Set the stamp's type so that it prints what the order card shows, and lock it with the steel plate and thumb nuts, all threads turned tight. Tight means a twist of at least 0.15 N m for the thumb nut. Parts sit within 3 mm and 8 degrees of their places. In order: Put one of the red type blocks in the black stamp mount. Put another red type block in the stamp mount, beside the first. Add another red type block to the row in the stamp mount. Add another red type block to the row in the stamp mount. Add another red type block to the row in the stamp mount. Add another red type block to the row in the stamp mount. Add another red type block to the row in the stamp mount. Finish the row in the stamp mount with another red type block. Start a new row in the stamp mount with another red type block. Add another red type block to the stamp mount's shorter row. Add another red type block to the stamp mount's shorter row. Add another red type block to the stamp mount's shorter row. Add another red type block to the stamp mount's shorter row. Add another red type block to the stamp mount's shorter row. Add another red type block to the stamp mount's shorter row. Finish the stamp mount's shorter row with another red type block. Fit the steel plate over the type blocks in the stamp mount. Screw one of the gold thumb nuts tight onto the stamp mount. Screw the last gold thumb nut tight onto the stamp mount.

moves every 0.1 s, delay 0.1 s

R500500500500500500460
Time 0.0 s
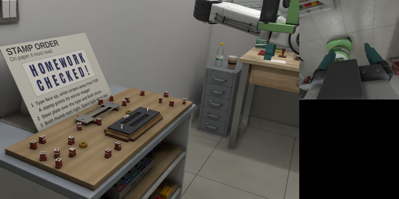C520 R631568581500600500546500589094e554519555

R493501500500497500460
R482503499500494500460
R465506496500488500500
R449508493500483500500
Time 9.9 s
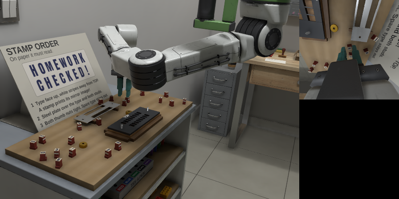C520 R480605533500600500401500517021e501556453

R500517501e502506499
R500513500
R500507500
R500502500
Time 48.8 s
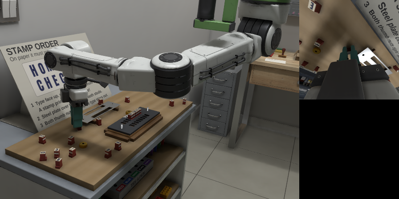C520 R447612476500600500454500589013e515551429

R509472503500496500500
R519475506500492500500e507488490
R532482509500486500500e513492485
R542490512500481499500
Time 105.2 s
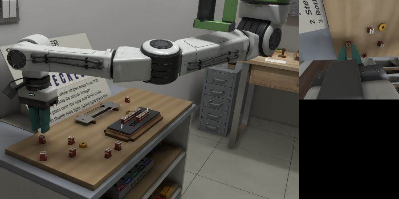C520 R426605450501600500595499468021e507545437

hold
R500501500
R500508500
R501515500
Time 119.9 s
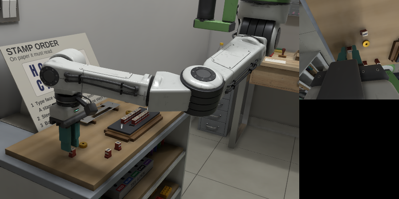C520 R451612437500600500547500588021e531556417

R500502500
hold
R500500500500500500479
hold
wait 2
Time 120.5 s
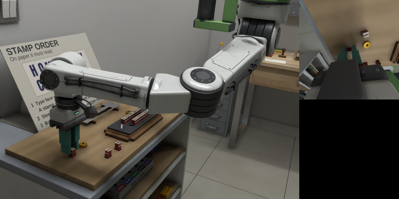C520 R451613437500600500547500588021e531557417

hold
hold
hold
hold
R501488500
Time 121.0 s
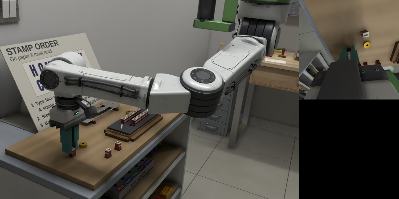C520 R451613437500600500547500588013e531557417

R502476501500498500500
R507472507500492500500
R514475515500483500500e505491494
R525482526500471500500e511500493
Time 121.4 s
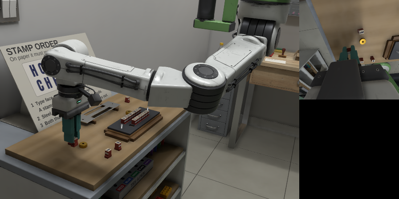C520 R454602440499600500535501594013e532553415

R533490534500462499500e514509494
R536497538501458499500e513517497
R537499539501457499500e511520500
R537500539501456499500e509522502
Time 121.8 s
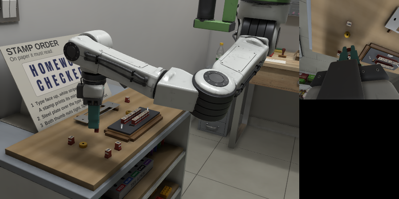C520 R469600455500600500477500597013e538559413

R537500539500456500500e506522505
R536500538500457499500e503523507
R534500537501459499500e501510504
R528503530501467499500e500494498
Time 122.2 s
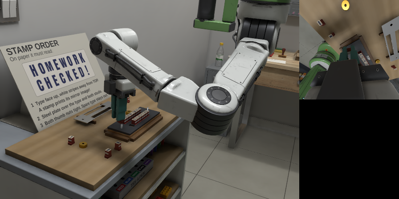C520 R483600469500600500429500570013e540566414

R521504522500476500500e499484494
R511504512501486500500e499489496
R504501505
hold
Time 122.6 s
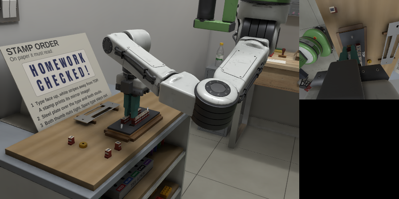C520 R490601477500600500411500546013e539562413

hold
R500506499e502499499
R500512499e502497499
R500513500e502496498
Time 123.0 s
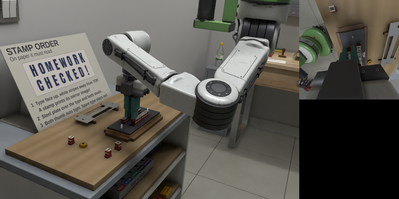C520 R490604476500600500411500546013e540561413

R500511500e501495498
R500509500e500494498
R500507500500500500500e500494498
R500504500e499496500
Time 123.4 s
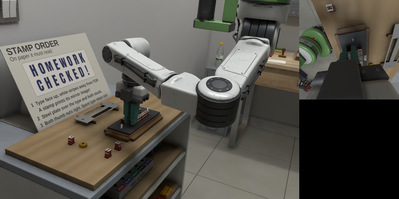C520 R490607476500600500411500546013e540560412

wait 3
R500500500500500500510
R500500500500500500508
hold
hold
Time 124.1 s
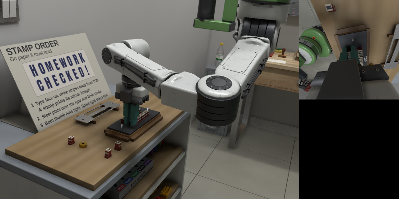C520 R490608476500600500411500546013e540559411

hold
hold
R500495500
R500487500
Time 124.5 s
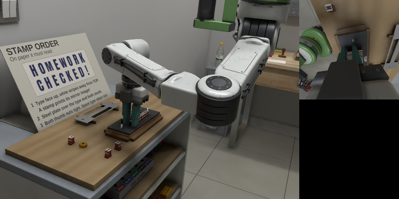C520 R490607476500600500411500546021e540559411

R497485504500500500540
R490491511500500500540
R480498520500500500540
R469500530500499500540e462497524
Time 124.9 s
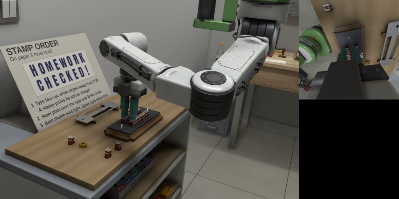C520 R487604480500600500411500546021e537557413

R463500537500499500540e456495531
R462500538500500500540e457494534
R462500538500500501532
R462500538
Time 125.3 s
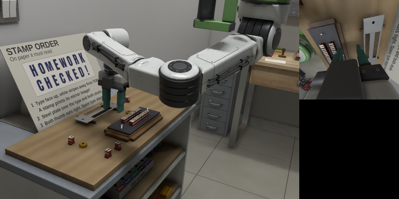C520 R472604495501600500411501545049e520555425

R466502534
R475506525
R485507515
R493504507e495498507
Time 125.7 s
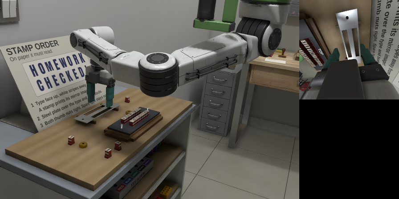C520 R459606509500600500411500545068e507555442

R498501502
hold
hold
hold
R500510500
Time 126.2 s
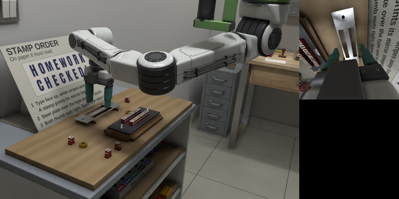C520 R459606509500600500411500545068e507554442

R500519500
R500519500
R500512500
R501506500
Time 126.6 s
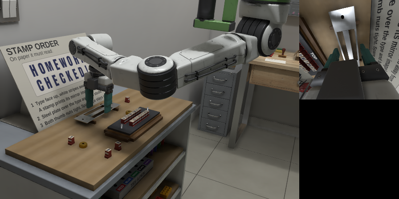C520 R459613509500600500411500545068e507558442

R501502500
hold
R500500500500501500477
hold
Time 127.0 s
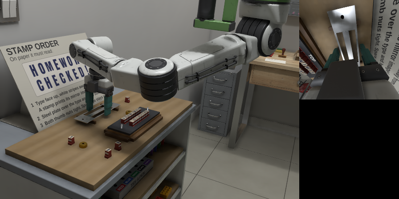C520 R459614509500600500411500545068e508559442

R500499500
hold
hold
hold
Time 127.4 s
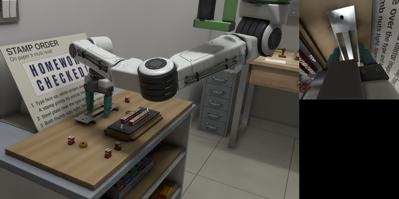C520 R459614509500600500411500546061e508558442

hold
hold
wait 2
R500487500
R502476499
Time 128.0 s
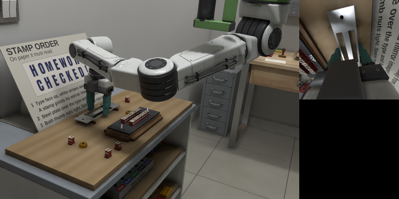C520 R459612509500600500411500546057e507558442

R511474495e502485490
R522481489
R537489482
R550496476500500499500
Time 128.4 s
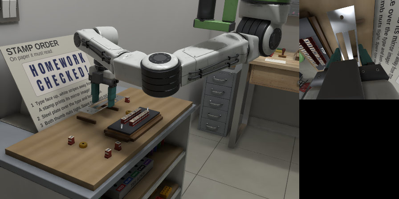C520 R468604504499600500411499546057e512555435

R556499473e536506463
R554500474e536491462
R544501479e530488470
R531503485e523495480
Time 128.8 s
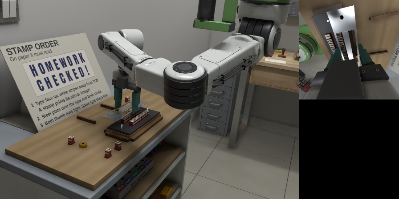C520 R487604494499600500411499546057e523555423

R516503493
R506501498
hold
hold
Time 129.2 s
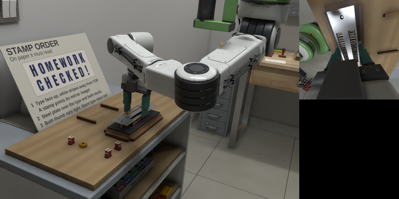C520 R493605492500600500411500546057e529554417

R499502499
R499504499
R500505500
R500506500
hold
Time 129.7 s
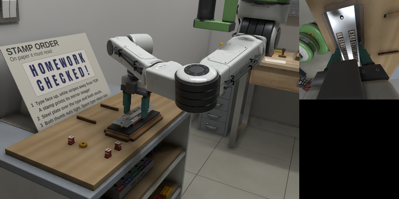C520 R493607491500600500411500546057e529555417

hold
hold
R500503500
R500506500
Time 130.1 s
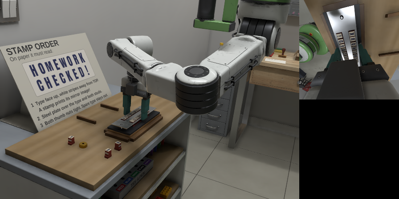C520 R493608491500600500411500546057e529555417

R500506500
R500504500500500500510
R500502500500500500507
hold
